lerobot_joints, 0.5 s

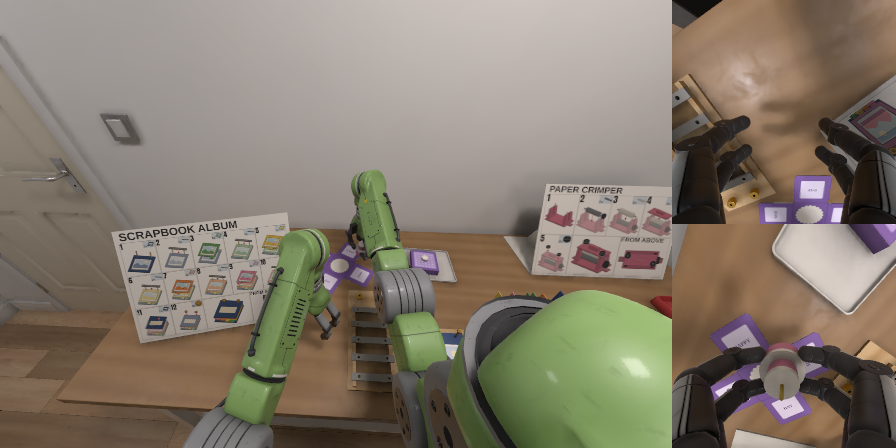R joints 21 18 72 18 127 139 -77, 569 -382 65, 0 0 -100, -100 -6 0, 30, tips 19 -25 131, 18 22 131, -18 20 130, -18 -23 131. L joints -45 5 73 40 106 163 1, 419 -137 70, 0 0 -100, 86 51 0, 76, tips 18 46 147, 18 -46 147, -18 -46 146, -18 46 146. Torso joints 593. Base. Camera 109 -42 650, 68 -36 -64, -46 -89 0
{"right_j1.pos": 20.6, "right_j2.pos": 18.0, "right_j3.pos": 72.5, "right_j4.pos": 18.1, "right_j5.pos": 126.6, "right_j6.pos": 139.2, "right_j7.pos": -77.3, "right_grip.pos": 24, "right_thumb_x.pos": 18.5, "right_thumb_y.pos": -24.9, "right_thumb_z.pos": 130.8, "right_index_x.pos": 18.4, "right_index_y.pos": 21.6, "right_index_z.pos": 130.6, "right_middle_x.pos": -18.4, "right_middle_y.pos": 20.2, "right_middle_z.pos": 130.4, "right_ring_x.pos": -18.4, "right_ring_y.pos": -22.8, "right_ring_z.pos": 131.1, "left_j1.pos": -44.6, "left_j2.pos": 5.1, "left_j3.pos": 73.0, "left_j4.pos": 39.8, "left_j5.pos": 106.5, "left_j6.pos": 163.2, "left_j7.pos": 1.4, "left_grip.pos": 60, "left_thumb_x.pos": 18.4, "left_thumb_y.pos": 46.1, "left_thumb_z.pos": 146.9, "left_index_x.pos": 18.4, "left_index_y.pos": -45.7, "left_index_z.pos": 146.8, "left_middle_x.pos": -18.4, "left_middle_y.pos": -45.7, "left_middle_z.pos": 146.4, "left_ring_x.pos": -18.4, "left_ring_y.pos": 45.8, "left_ring_z.pos": 146.4, "t1.pos": 592.6, "forward.pos": 0.0, "left.pos": 0.0, "turn_left.pos": 0.0}

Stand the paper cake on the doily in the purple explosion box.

{"right_j1.pos": 13.6, "right_j2.pos": 18.2, "right_j3.pos": 69.7, "right_j4.pos": 17.1, "right_j5.pos": 131.3, "right_j6.pos": 133.1, "right_j7.pos": -90.5, "right_grip.pos": 12, "right_thumb_x.pos": 18.4, "right_thumb_y.pos": -20.1, "right_thumb_z.pos": 128.8, "right_index_x.pos": 18.4, "right_index_y.pos": 12.6, "right_index_z.pos": 126.9, "right_middle_x.pos": -18.4, "right_middle_y.pos": 11.8, "right_middle_z.pos": 126.9, "right_ring_x.pos": -18.4, "right_ring_y.pos": -13.2, "right_ring_z.pos": 127.2, "left_j1.pos": -44.7, "left_j2.pos": 5.2, "left_j3.pos": 72.9, "left_j4.pos": 39.9, "left_j5.pos": 106.5, "left_j6.pos": 163.2, "left_j7.pos": 1.5, "left_grip.pos": 60, "left_thumb_x.pos": 18.4, "left_thumb_y.pos": 46.1, "left_thumb_z.pos": 146.1, "left_index_x.pos": 18.4, "left_index_y.pos": -46.0, "left_index_z.pos": 146.2, "left_middle_x.pos": -18.4, "left_middle_y.pos": -46.1, "left_middle_z.pos": 146.1, "left_ring_x.pos": -18.4, "left_ring_y.pos": 46.1, "left_ring_z.pos": 146.1, "t1.pos": 592.6, "forward.pos": 0.0, "left.pos": 0.0, "turn_left.pos": 0.0}
